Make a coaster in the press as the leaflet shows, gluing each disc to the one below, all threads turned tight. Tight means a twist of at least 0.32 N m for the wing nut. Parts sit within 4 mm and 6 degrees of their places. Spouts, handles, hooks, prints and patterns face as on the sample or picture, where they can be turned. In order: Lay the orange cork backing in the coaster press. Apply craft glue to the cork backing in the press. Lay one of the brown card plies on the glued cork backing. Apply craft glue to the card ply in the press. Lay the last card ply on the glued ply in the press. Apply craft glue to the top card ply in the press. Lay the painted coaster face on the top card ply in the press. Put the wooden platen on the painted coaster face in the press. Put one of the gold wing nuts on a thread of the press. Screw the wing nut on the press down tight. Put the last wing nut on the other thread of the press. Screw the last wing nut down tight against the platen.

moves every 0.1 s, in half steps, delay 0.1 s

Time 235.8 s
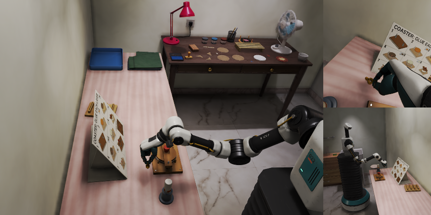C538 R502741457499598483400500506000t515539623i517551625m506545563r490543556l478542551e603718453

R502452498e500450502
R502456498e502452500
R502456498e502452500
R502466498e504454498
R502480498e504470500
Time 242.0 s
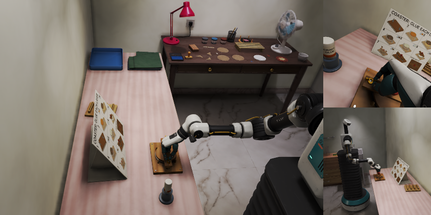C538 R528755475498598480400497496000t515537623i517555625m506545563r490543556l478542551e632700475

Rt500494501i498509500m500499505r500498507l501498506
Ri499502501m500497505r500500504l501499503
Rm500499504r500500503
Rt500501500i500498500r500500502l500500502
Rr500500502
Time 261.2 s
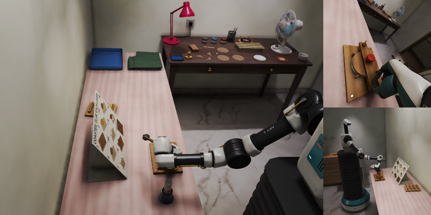C538 R529756472500600501562499578009t510529624i516563625m506544574r490540566l479539559e591698433

Rt506512497i501491497m500500497r500500497l501500497
Rt507514497i501489497
R504496496498514500500t507516496i501487496m500500497r500500497l501501497
R504496496498532500500t508517496i501486496m500500497r500500497
R504496494498542500500t508515496i501487496m500500497l500500498
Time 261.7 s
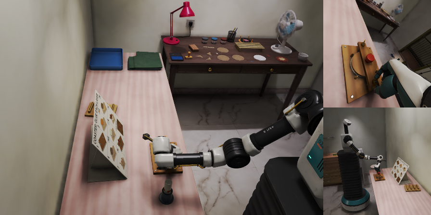C538 R529756472500600501565500576006t508531623i517561625m506544571r490540563l479540556e590698433

R504496494498542500500t509513497i500490496m500500497r500500497l500500498
R505498492498532500500t510508499i499492498m500500497l500500498
R505498492498518500500t512505500i498495498m500500497r500501497l500501498
Rt514503501i498497499m500500497
Rt514502501i498498499m500500499r499502499
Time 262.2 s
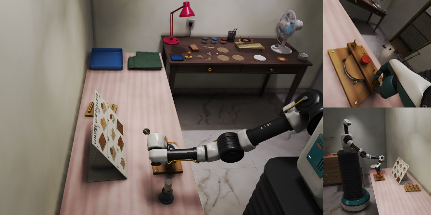C538 R529756473500600501582499557003t501533622i518560625m506544566r490540559l479540553e584692434

Rt514502502i498499500m500500501r499501501l500500501
Rt513502502i498500500m500500503r500500501
R507498491498500500500t513499502i498502500m500500504r500500502l501499502
R507498491498494500500t512494502i497507500m500500506r500498503l501499504
R507498491498484500500t511490502i497511500m500500506r500499506l500499504
R505498492496474500500t512490502i498512501m500500505
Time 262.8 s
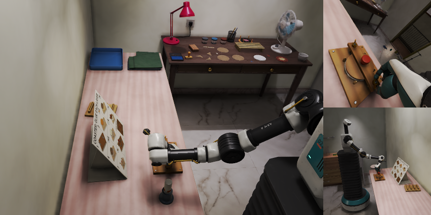C538 R529756472500600501580499560007t502531623i518561625m506544570r490540561l479540556e584693434

R505498492498466500500t514489502i497514501r500500504l500500502
R506498495498462500500t516490501i497514501l500500502
R506498497500460500500t514493500i496514500
R508498499500460498500t503499500i495513500r500500501
R502494498500458500500t497502500i498501500
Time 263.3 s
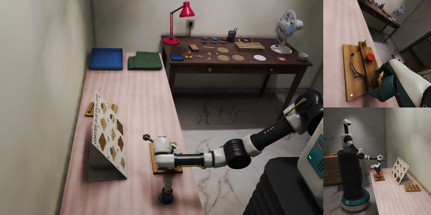C538 R529756471500600500559500581027t520518624i515576625m506544574r490540566l478540559e592699433

R500492498500458500500t495504500i500495500
R500490498500458502500
R500484498500462502500i501496500
R500472498500470502500
R502460500502480502500t499500500
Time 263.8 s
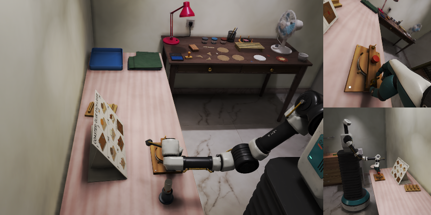C538 R529754471500600500529500596022t516521624i515573625m506544574r490540566l478540559e601705433

R502444500503490506500i500499500
R504432498505496512500
R504420498508500521500
R506416497512500527500
R508416497514500529500
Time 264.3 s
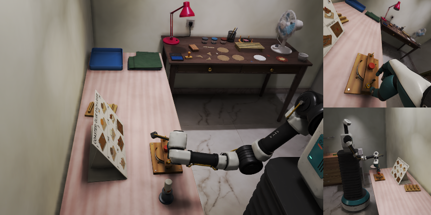C538 R529739472489599504522498598022t515521624i515573625m506544574r490540566l478540559e606707433

R506422497512500529500
R504440498508500523500
R504460498507500515500
R502480498
hold
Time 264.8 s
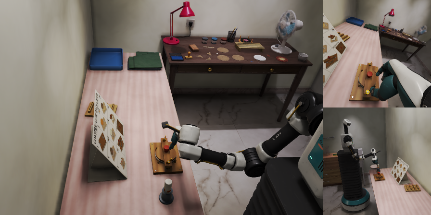C538 R529725472471595511522495597022t515521624i515573625m506544574r490540566l478540559e612710432

hold
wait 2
Rt500496501i500505501m500500504r500500501
Rt500486502i501513502m499504522r500498512l501498505
Rt500475501i501525501m497527544r498512541l501500526
Rt500472498i505526498m497552546r497541554l497523546
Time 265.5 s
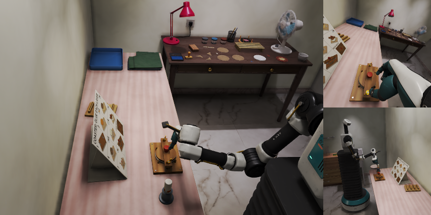C538 R529725472471595511522495597034t515513626i515581627m506544587r490538573l479538562e612710432

Rt500479497i506520497m499552529r496568541l492558540
Rm501534510r499557517l492563518
Rm501519500r501527501l495541500
Rr501510498l500515495
Rl501504498
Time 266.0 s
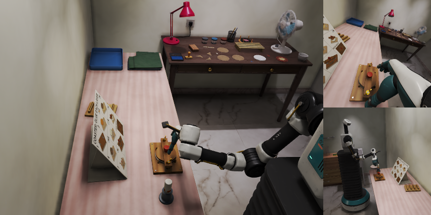C538 R529725472471595511522495597096t515488623i521604625m504602626r488603623l471599605e612710432

Rl501505498
hold
hold
hold
hold
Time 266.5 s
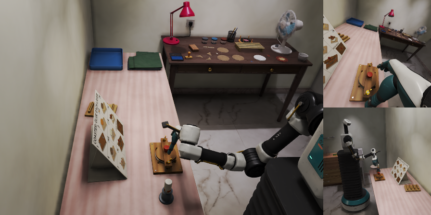C538 R529725472471595511522495597096t515488623i521604625m504606625r488607622l472603603e612710432

hold
hold
hold
hold
hold
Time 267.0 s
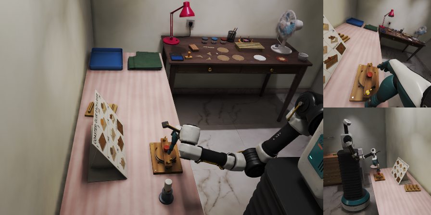C538 R529725472471595511522495597096t515488623i521604625m504606625r488607622l472603603e612710432

done
